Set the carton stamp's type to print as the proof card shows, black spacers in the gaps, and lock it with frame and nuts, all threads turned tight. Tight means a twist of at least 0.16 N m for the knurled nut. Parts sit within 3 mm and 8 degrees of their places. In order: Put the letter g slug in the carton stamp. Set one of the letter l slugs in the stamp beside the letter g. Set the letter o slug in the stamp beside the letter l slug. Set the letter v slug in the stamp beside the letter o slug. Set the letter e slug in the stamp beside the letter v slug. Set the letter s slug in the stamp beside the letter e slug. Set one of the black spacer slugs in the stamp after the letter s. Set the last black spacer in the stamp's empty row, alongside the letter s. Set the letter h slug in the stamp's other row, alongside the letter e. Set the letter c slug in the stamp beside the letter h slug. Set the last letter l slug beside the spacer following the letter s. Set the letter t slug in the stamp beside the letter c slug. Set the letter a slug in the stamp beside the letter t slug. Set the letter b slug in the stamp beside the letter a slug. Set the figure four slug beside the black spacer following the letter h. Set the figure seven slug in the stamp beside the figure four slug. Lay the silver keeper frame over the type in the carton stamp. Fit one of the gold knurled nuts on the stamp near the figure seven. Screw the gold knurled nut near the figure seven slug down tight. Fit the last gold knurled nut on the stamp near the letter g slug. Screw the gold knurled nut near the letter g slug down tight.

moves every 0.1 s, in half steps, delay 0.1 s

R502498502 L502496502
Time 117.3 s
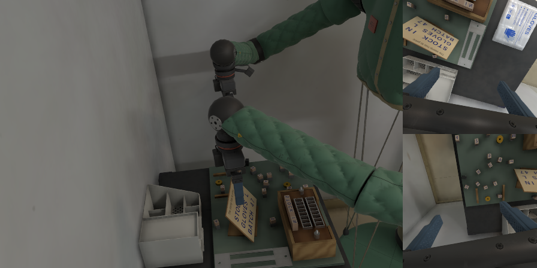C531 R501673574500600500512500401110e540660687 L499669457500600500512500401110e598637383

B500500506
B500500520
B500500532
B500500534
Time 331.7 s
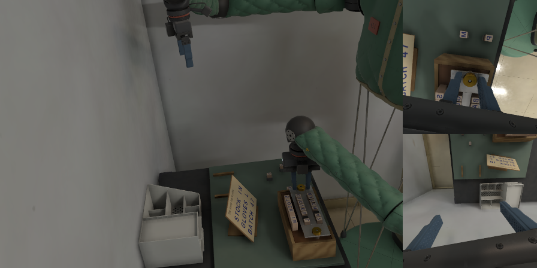C531 R472613553500600500522500402110e504599667 L552718510500600500600500504031e628695416

L500498500500536502500
L500498500500584500500
L500498500500610500500e447438452
L500498500500618500500
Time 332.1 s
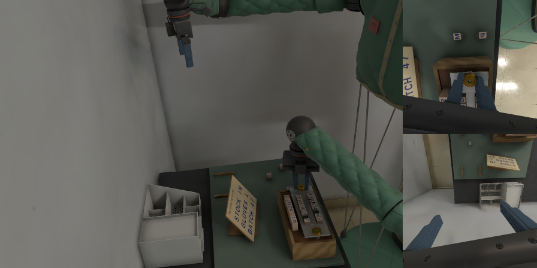C531 R472613552500600500522500402110e504599667 L552718510500600501594500465022e625691412

L500498500500622500500
L502498500500622502500
L502498500500618502500e453440469
L502498500500618502500
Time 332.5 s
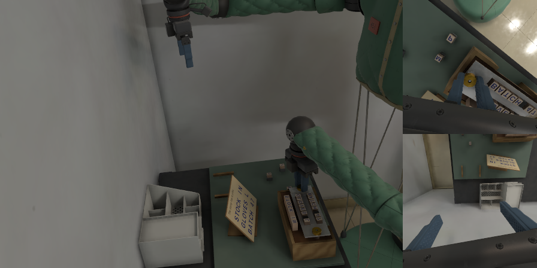C531 R471613552500600500522500402110e504599667 L552718510500600501530501405022e615678402

L500498502500618500500
L500498502498618500500
L500498502500618502500
L502498502500616502500e460446485
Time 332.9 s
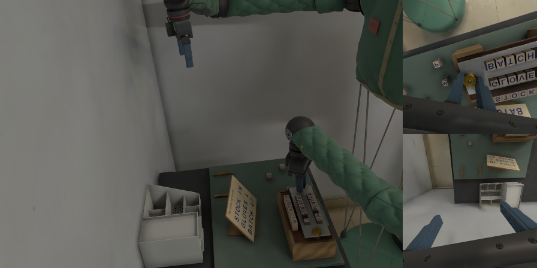C531 R472613552500600500522500402110e504599667 L552718510500600501435501424022e605664396

L502498502500618502500
L502498502500620500500
L502498504500616500500
L502498504500614502500
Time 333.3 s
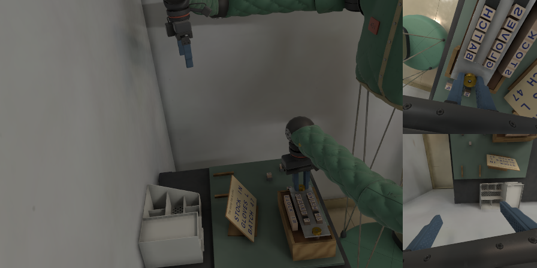C531 R471613552500600500522500402110e504599667 L551718510500600500400500503022e597653393

L502498504500614502500
L504498504500614500500e464454497
L504498504500612500500
L504498504500614500500
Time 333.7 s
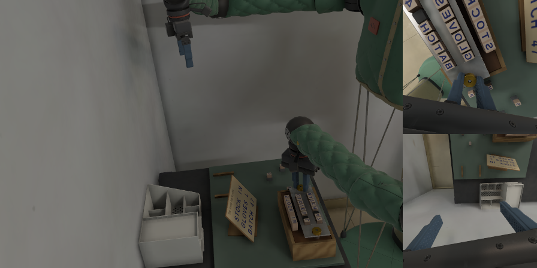C531 R471613552500600500522500402110e504599667 L551718510500600500437500578022e590643392

L504498502500612500500
L504498502500612500500e464452503
L504498502500610500500
L504498502500614500500
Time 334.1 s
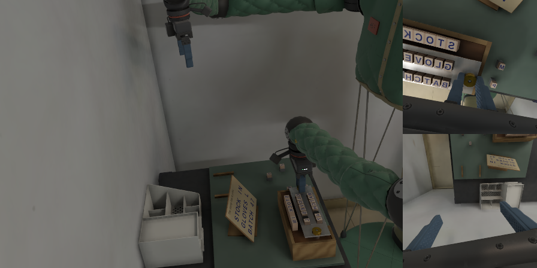C531 R472613552500600500522500402110e504599667 L551718510500600500506500600022e585635392

L504498502500606500500
L504498500500562500500
L504498500500522500500
hold
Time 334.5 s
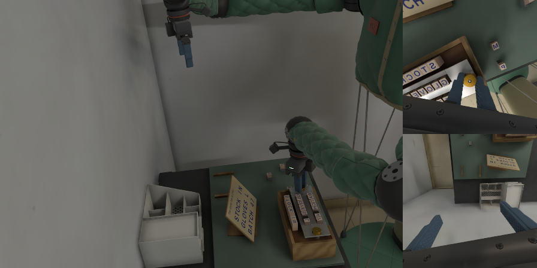C531 R471613553500600500522500402110e504599667 L551718510500600500563500578022e580627393

hold
L504498500500488500510
L504498500500470500509
L504498500500436500500
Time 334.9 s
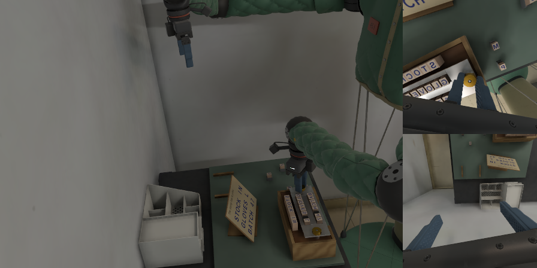C531 R471613552500600500522500402110e504599667 L552718510500600500555500584033e580628393

L502498500500404500500
L502498502500390500500
L502498500500392500500e524540501
L502498500500392500500
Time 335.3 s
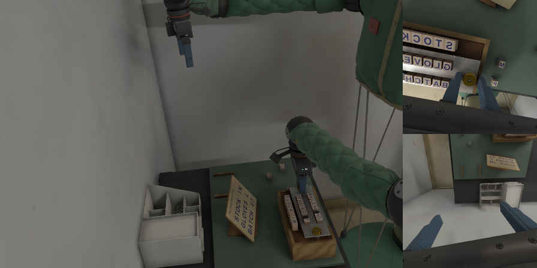C531 R472613552500600500522500402110e504599667 L552718510500600501491500600031e585635392

L500498502500390500500
L500498502498392500500
L502498500498390500500
L502500500500390500500
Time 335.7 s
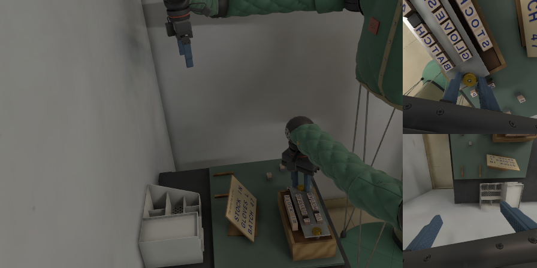C531 R472613552500600500522500402110e504599667 L551718510500600500420500560031e591645392

L502500502500390500500e524540507
L502498502500390500500
L502498502500390500500
L502498500500390500500
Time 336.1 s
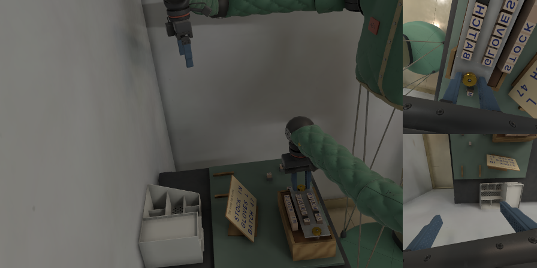C531 R472613552500600500522500402110e504599667 L552718510500600501404501471031e600656394

L502498500498390500500
L502498502498390500500e524542515
L502500502500390500500
L502498500500392500500
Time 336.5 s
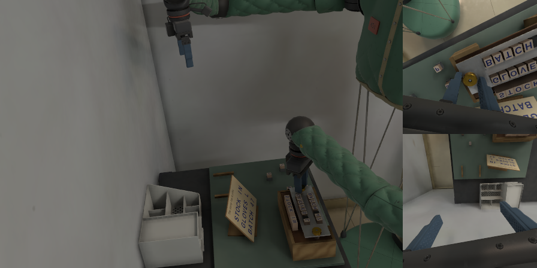C531 R472613552500600500522500402110e504599667 L552718510500600500448500415031e605664396

L502498500500390500500
L502498502500392502500e529546523
L502500502500388502500
L502498502500390500500
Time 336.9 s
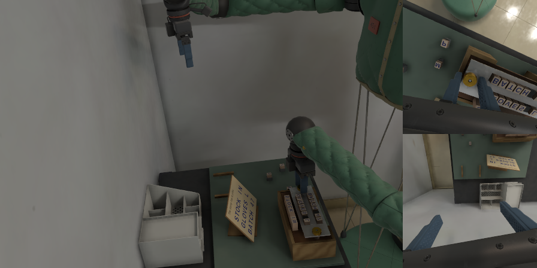C531 R472613552500600500522500402110e504599667 L552718510500600501539501408031e615677402

L502498500500398500482
L502498500498448500500
L502498502498508500500e486492498
L500498502500562500500e467464479
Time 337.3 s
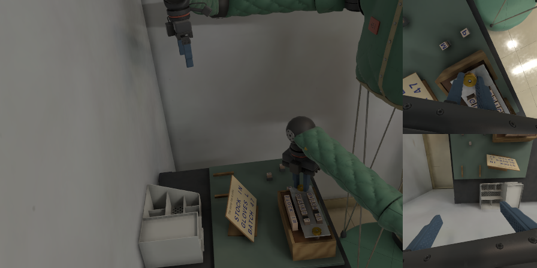C531 R472613552500600500522500402110e504599667 L552718510500600500571500430023e618682405

L500498502500600500500
L500498500500618500500
L500498500500618500500
L500498500500620500500e455444475
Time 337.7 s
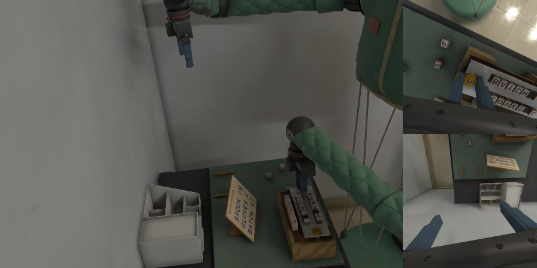C531 R472613552500600500522500402110e504599667 L552718510500600500498500400022e611672399

L500498502500620500500
L502498502500618502500
L502498502500620502500
L502498502500620500500e460446487
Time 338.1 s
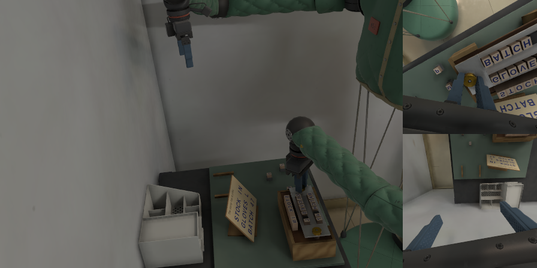C531 R471613552500600500522500402110e504599667 L552718510500600500428500431022e604663396

L502498502500618500500
L502498502500618500500
L502498502500616500500
L502498502500616500500
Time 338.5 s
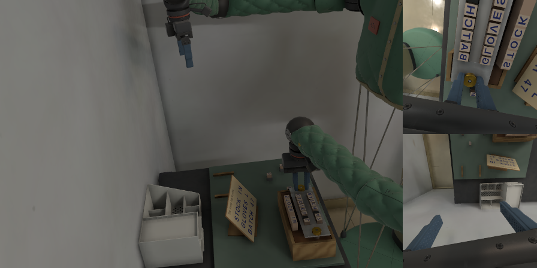C531 R471613552500600500522500402110e504599667 L551718510500600500403500524022e595650393

L502498502500614500500e462452497
L504498502500612500500
L504498502500612500500
L504498502500614500500
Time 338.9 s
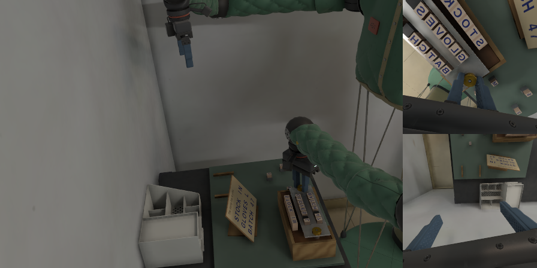C531 R471613552500600500522500402110e504599667 L551718510500600500446500584023e590642392

L502496500500616502500
L500496500500580502500
L500496500500532500500
hold
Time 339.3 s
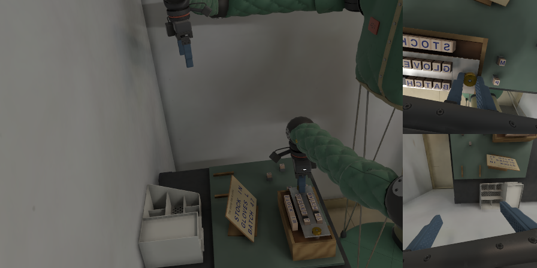C531 R472613552500600500522500402110e504599667 L552718510500600500510500599023e584634392

hold
L502496502500512500500
L502496502500528500500
L502496502500548500500e480474505
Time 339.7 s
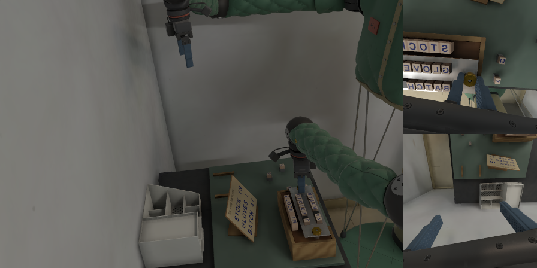C531 R472613552500600500522500402110e504599667 L552718510500600500517500599023e584634392

L502496502500562500500
L502496502500544500500
L502496502500518500500
hold
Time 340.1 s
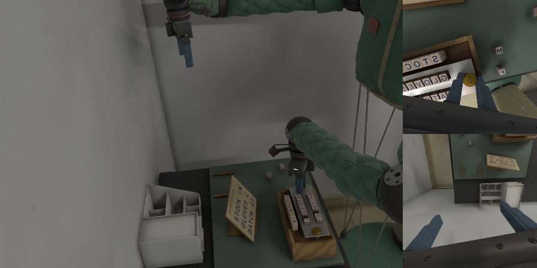C531 R471613552500600500522500402110e504599667 L552718510500600500548500588024e581629393

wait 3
L502496502500500500510
L502496502500500500508
hold
hold
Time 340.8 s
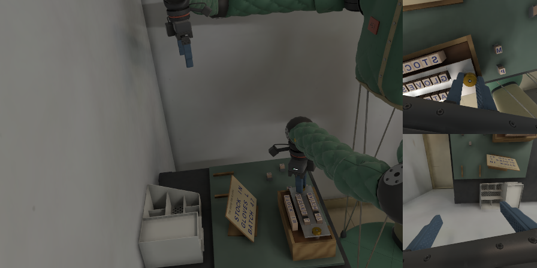C531 R472613552500600500522500402110e504599667 L552718510500600500548500588032e580629393

L502498500
hold
L502492500
L502478500
L502452500500500500527
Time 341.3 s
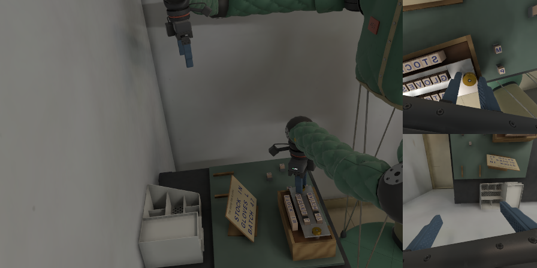C531 R471613552500600500522500402110e504599667 L552717510500600500548500588032e581628393

L504422498
L512402494500500500540
L524392485500500500540
L537400473500500500540
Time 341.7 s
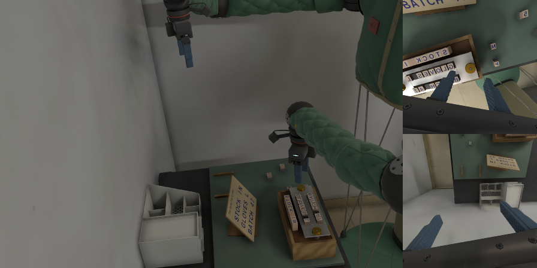C531 R471613552500600500522500402110e504599667 L553700509500600500548500588077e583618388

L553422462500500500526
L553450462
L537482473
L520498487
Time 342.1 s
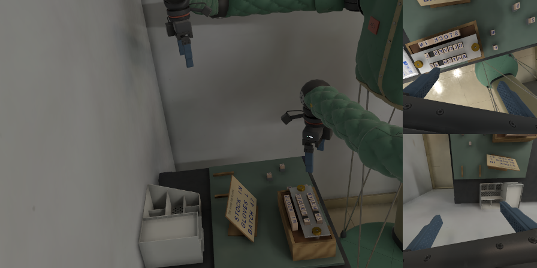C531 R472613552500600500522500402110e504599667 L563685501500600500548500588110e593611381

hold
L502500502
hold
hold
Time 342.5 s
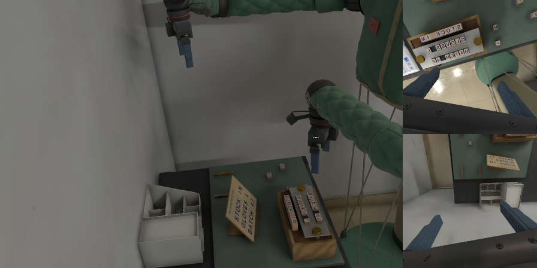C531 R471613552500600500522500402110e504599667 L564686500500600500548500588110e594611380

hold
hold
hold
hold
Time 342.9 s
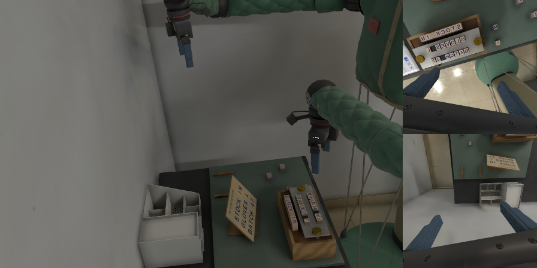C531 R472613552500600500522500402110e504599667 L564686500500600500548500588110e594611380

hold
hold
hold
hold
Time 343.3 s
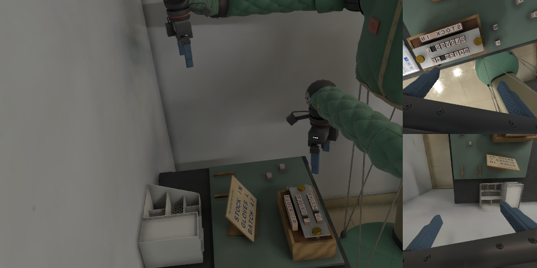C531 R471613552500600500522500402110e504599667 L564686500500600500548500588110e594611380

hold
hold
hold
hold
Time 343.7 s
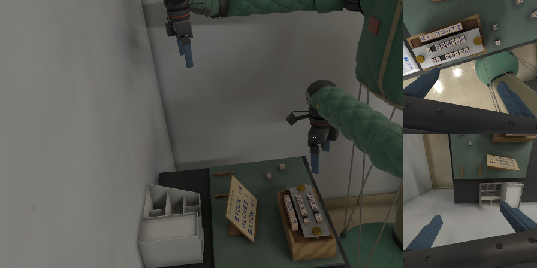C531 R472613552500600500522500402110e504599667 L564686500500600500548500588110e594611380

done
